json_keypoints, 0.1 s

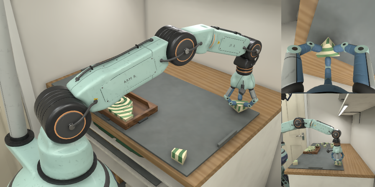R 689 -138 926, 6 -1 -100, 2 100 -1, 33, tips 0 -26 132, 21 12 133, -21 12 133. Base. Camera -275 -591 1592, 58 63 -52, 73 -69 -3
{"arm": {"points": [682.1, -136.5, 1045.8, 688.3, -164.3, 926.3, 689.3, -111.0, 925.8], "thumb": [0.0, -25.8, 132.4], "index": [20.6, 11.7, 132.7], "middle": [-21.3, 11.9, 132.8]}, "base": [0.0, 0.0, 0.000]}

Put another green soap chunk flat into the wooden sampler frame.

{"arm": {"points": [678.0, -132.8, 1071.5, 683.8, -153.3, 951.9, 685.7, -115.0, 951.5], "thumb": [0.0, -20.3, 130.0], "index": [12.1, 7.1, 128.3], "middle": [-12.8, 6.9, 128.4]}, "base": [0.0, 0.2, 0.000]}
